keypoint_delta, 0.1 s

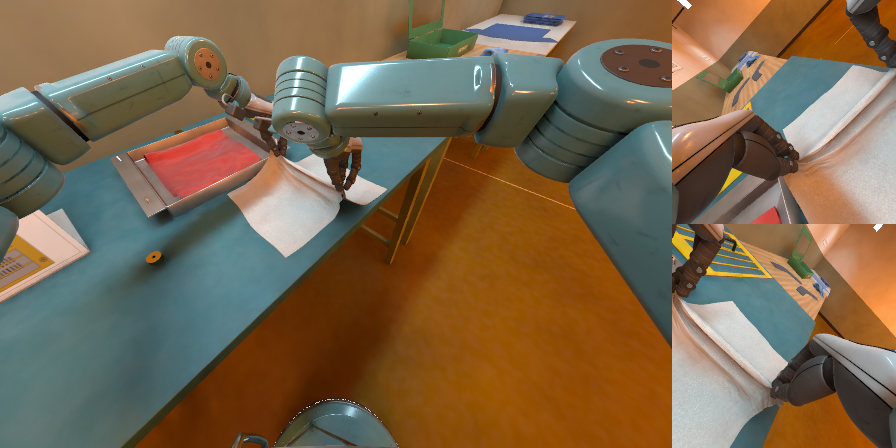R 12 301 366, 0 100 1, 59 -1 81, 0, tips 14 37 125, 19 46 124, 4 48 125. L -138 302 493, 1 100 1, -68 1 -73, 0, tips 16 -39 125, 25 -48 125, 4 -49 125. Base. Head 0 50. Camera 379, 0 77 64, 100 0 0

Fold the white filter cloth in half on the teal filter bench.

R500494500500500500500500500t503521492i500490496m501494497 L500494501t501478491i495513494m500505497 B500500500 E499500
